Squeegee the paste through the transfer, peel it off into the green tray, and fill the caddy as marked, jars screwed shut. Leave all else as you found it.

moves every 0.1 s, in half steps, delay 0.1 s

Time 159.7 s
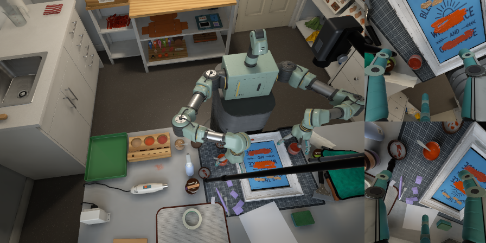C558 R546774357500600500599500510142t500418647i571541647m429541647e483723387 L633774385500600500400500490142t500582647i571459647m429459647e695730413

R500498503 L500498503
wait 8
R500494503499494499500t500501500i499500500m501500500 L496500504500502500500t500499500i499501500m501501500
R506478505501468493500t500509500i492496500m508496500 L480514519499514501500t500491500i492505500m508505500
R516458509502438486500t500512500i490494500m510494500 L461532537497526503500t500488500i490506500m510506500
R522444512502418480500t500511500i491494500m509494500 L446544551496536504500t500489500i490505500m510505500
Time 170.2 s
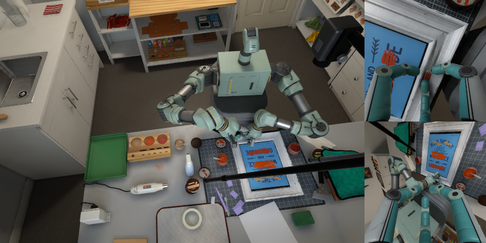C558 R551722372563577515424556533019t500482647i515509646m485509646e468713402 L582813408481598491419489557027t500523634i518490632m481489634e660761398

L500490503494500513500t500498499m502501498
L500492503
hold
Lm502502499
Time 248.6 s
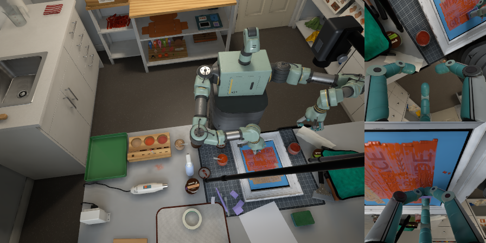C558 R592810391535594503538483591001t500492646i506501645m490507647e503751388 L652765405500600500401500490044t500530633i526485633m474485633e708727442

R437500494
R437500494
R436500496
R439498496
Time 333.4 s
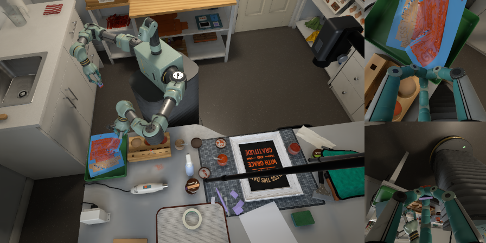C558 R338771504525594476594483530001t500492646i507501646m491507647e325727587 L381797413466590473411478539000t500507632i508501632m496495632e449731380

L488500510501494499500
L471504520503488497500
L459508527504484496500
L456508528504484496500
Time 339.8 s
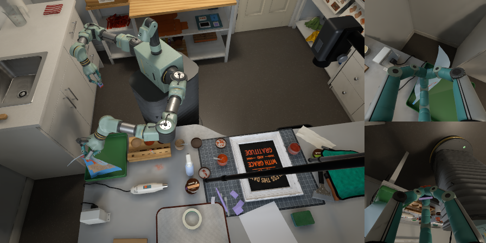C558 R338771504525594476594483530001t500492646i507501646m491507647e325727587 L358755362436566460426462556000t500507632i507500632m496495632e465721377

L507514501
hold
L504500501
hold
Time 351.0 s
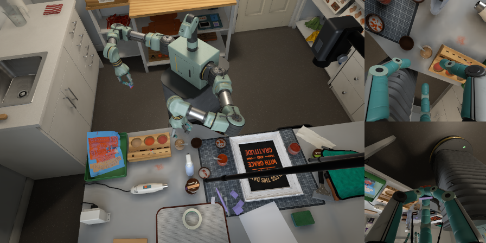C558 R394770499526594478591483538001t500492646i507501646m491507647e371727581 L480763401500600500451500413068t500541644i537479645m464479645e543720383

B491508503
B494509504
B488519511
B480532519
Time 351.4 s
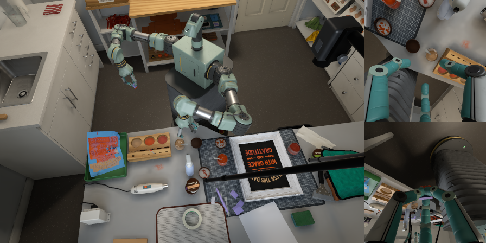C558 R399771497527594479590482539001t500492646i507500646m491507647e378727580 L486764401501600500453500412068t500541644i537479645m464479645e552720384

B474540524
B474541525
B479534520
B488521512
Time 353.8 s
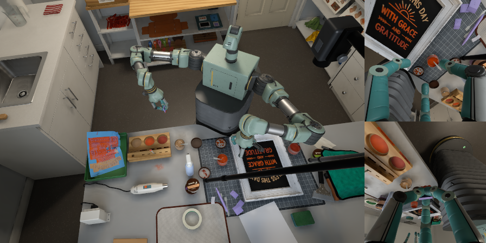C558 R452771447531594485580483558001t500492646i507501646m491507647e414727521 L558763372500600500473500404068t500541644i537479645m464479645e627720370

hold
hold
R503516470492462515500 L475526483500494503500
R506536437483426528500 L453554460503490506500
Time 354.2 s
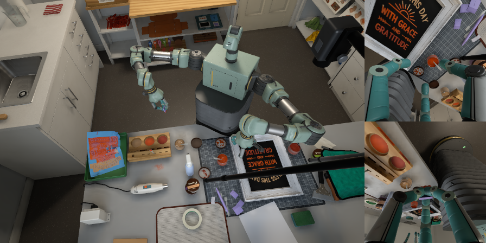C558 R452771446531594485579483558001t500492646i507501646m491507647e414727522 L558763372500600500473500404068t500541644i537479645m464479645e627720370

R507552412480396536500 L447582433505486507500
R507554409482392538500t500512493i484494490m517487488 L464588418503486508500
R509550410486390536500t500514492i482493488m519486486 L489580420502490507500
R510548415489390536500t500515491i480492486m521485484e520482383 L509566425500492506500
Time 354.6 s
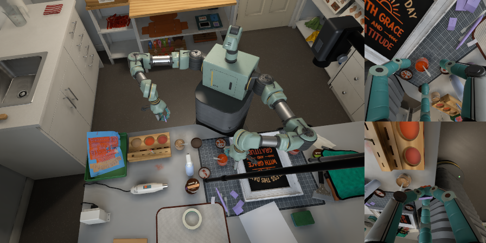C558 R452780431518598490532504595001t500492646i507500646m491507647e413726504 L550778360496600503481502402068t500541644i537479645m464479645e622728367

R509550416493388534500 L525560425499494504500
R507550415497388533500 L533562422499494504500
R506552413503388532500i480492487 L539566416499494504500
R507552412507388531500 L538566413500494503500
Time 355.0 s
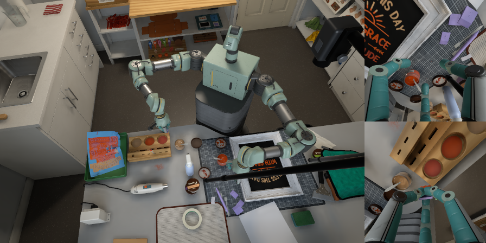C558 R453790416503600494462507592001t500492646i506500645m491507647e418724484 L554790346493600503485502401068t500541644i537479645m464479645e624735367

R507552412511388529500 L532564421500494503500
R506548419513394525500 L515560433500494503500
R503532446509426517500 L478558456500494503500
R502514477 L448554474
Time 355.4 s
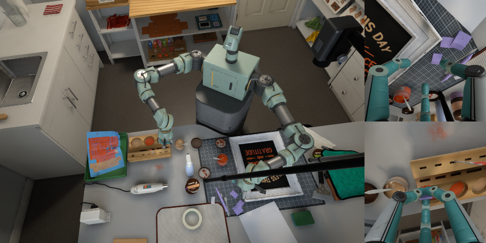C558 R454799400488599499413490548001t500492646i506500645m491507647e427722463 L558802331491600504488503401068t500541644i537479645m464479645e624740368

R500502497500490503500 L444538493499498501500
Rt500510495i486495492m515488490 L466518499
hold
hold
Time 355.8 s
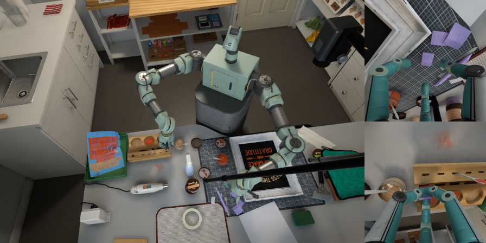C558 R454801398486599498409488539001t500492646i507500646m491507647e430722459 L550809329490599504490503401068t500541644i537479645m464479645e615745366

hold
Rt500511494
hold
hold
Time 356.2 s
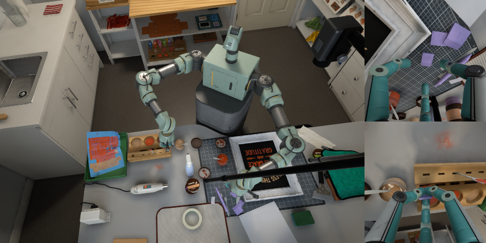C558 R454800398486599498409488540002t500492646i507500646m491507648e430722459 L550809329490599504490503401068t500541644i537479645m464479645e615745366

hold
hold
R499498504 L499496504
hold
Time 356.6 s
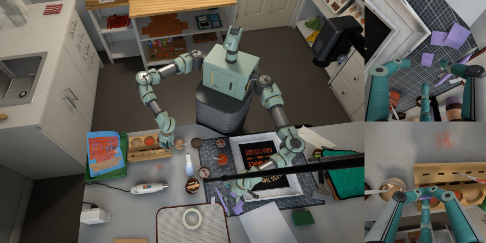C558 R454801398486599498409488540002t500492646i507500646m491507648e430722459 L550809329490599504490503401068t500541644i537479645m464479645e615745366

hold
hold
R495506509499516499500t500510494m515489490 L487510496
R492516515496528499500t500509495i488496493m513490491 L476524491
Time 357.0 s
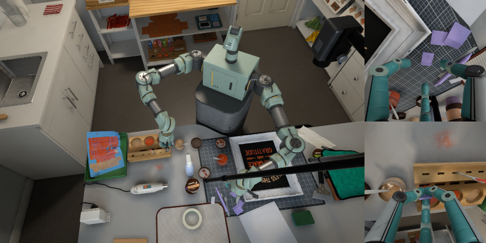C558 R454801398486599498409488540002t500492646i507500646m491507648e430722459 L550809329490599504490503401068t500541644i537479645m464479645e615745366

R492520515496526499500t500508496i489497494m512490492 L473532489
R496516507t500507497i490497495m511491493 L478528491
R503506503i490498495 L487524496
R506502503t500507497i491498496m510492494 L494522500
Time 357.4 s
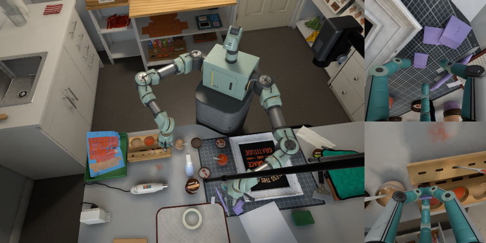C558 R453804400486599498415489552002t500492646i507500646m491507648e429725460 L546814327490599504490503401068t500541644i537479645m464479645e610748365

R506504503t500506497 L500516503
R503506503 L500512503t500499499i499501499m501501499
R497508500501500493500 L500512503t500496499i495503499m505503499
R493508499504500484500 L500514500t500494499i492504499m508505498
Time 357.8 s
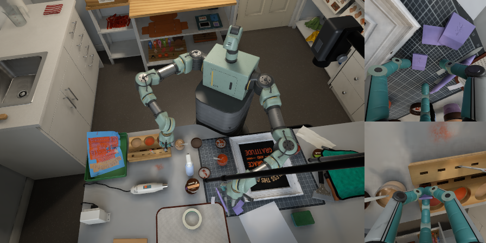C558 R454805400486599498415489552002t500492647i507501646m491507648e429725460 L546816327491600504490503401066t500541643i536479643m464479644e609749365

R489508498503500479500m510492494 L501514501t500492498i489506498m510506497
R489508498503500479500 L499516501t500496498i492505499m504503498
Ri492498496 L499516504t500495498i492506499m505503498
R497502500 L500516506t500496498i495504499m503502498
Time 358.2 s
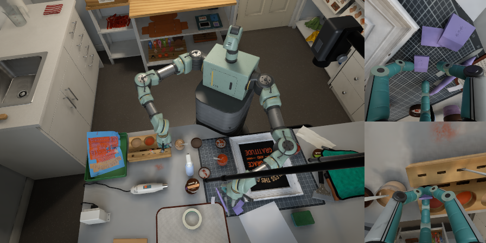C558 R452807400498600500414499552002t500492647i507501646m490507648e427729462 L546817326491600503490502401049t500534641i528483640m473485642e608750365

R499498501499500499500 L500518506i496503498m503501497
L502518504i497502499
Lt500498498i499501499m501500498
Li499501499
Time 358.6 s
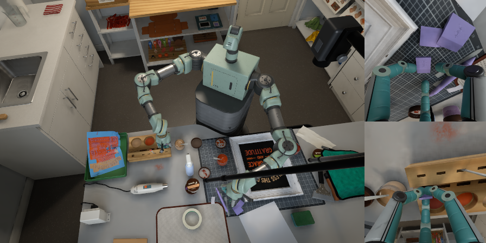C558 R452807400500600500414500552002t500492647i507501646m490507648e427729463 L545818326490599502490501401041t500531638i524486637m476486639e608750365

Lt500498498i499501499m501501498
R501498501 L502512507t500497497i496502494m504502493
Lt500495494i496502494m504502492
Lt500492495i494504495m506503493
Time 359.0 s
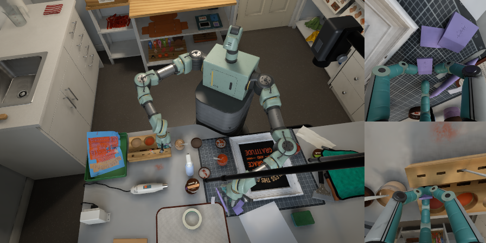C558 R452807399500600500414500552002t500492647i507501646m490507648e426729463 L545819326490599503490502401035t500528634i521488633m479488634e608751365

R500498503 Lt500490497i493504497m507504496
Lt500492499m505503499
Li494505498
Li495507497
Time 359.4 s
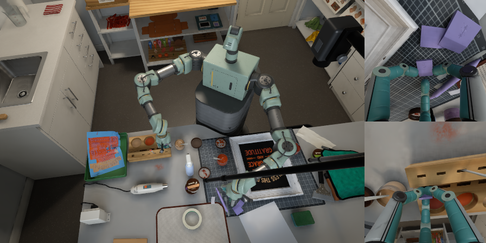C558 R452807399500600500414500552002t500492647i507501646m490507648e426729463 L545820326490599503490502401026t500524632i518487631m486492629e608751365

hold
hold
Rt500504498i494499497m507494496 L503490506
Rt500501499i498500499m503498499 L505478507
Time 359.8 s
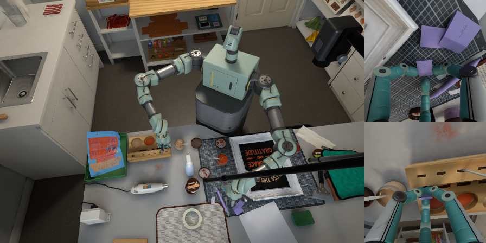C558 R452807399500600500414500552002t500492647i507501646m490507648e426729463 L545820326490599503490502401025t500524633i518487632m486492629e609751365

Rt500499500i501500500m499500500 L515460516
R500492503t500498500i502501500m498501500 L524446527
R503468503t500497500i503502500m497501499 L529440540
R506438503500504497500t500501500i499500500m501500500 L525440547500504503500
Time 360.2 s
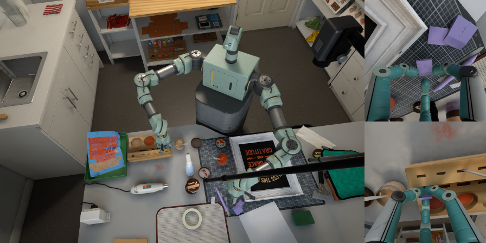C558 R452807399500600500414500552007t500489647i509501646m488508648e426729463 L548813329490599503490502401025t500523633i518487632m486492629e612748366

R521418500498526490500t500496500i504503500m497502500 L514444559501528511500
R537416501496552480500t500489500i510508500m491504499 L500446568497558521500
R554418500497572473500m492503499 L485448579494580530500
R561418499500582467500i507507501 L474448585490590534500
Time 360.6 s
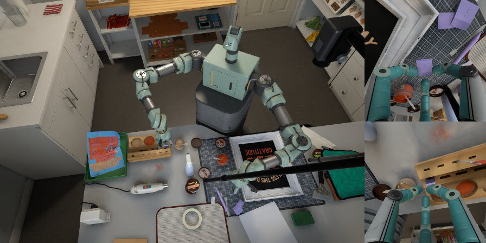C558 R457793399507600498427507568020t500482647i515506646m483510647e426724465 L550803340483598505468499405025t500523633i518487632m486492629e623744367

R564418498504584466500 L469448588486592539500
R564420498508584464500t500499500 L463448588482592540500
R564420498512584463500i501501500m500500499 L459446587478590542500i496508496
R565420500517582461500 L453446584472588542500
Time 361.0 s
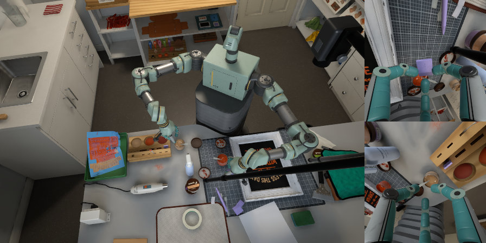C558 R469779398525596492473515595029t500478647i519511647m480512647e425723467 L544794355465593511425479438025t500523633i518487632m486492629e631744370

R564420501519580458500 L449446580467588543500
R562420500522578458500 L444446576462588541500
R562420500528578458500 L440444569458588540500
R564420498532576456500 L435444568452588540500
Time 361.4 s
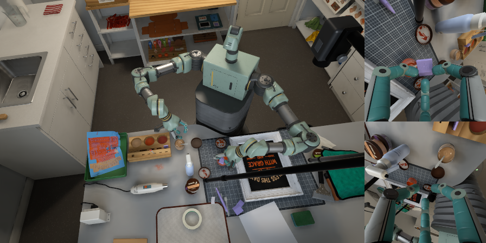C558 R481764398543589486525503597030t500477647i520511647m480511646e424724468 L534784370449584516414449493025t500523633i518487632m486492629e633744371

R565422500536574454500 L431444564448586542500
R561426499535566456500 L427444566444584544500
R543448501525544469500 L425442564441580544500
R520474502512522484500 L425440564438576544500
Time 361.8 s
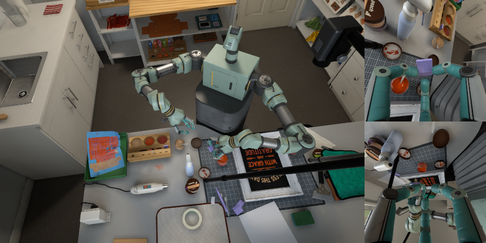C558 R492750397559579481560473575030t500477647i520511647m480511646e425725467 L521774381438576520442438553025t500523633i518487632m486492629e627744369

R506492503 L425442562438572544500
L431446558441566541500
L451462542459546530500
L476478524477524517500
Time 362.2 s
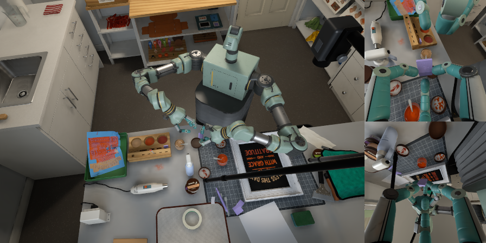C558 R494749397561577480563468571030t500477647i520511647m480511646e425725467 L507764392429566523488456589025t500523633i518487632m486492629e617743366

L493492507492508506500
hold
hold
Lt500494496i496509497
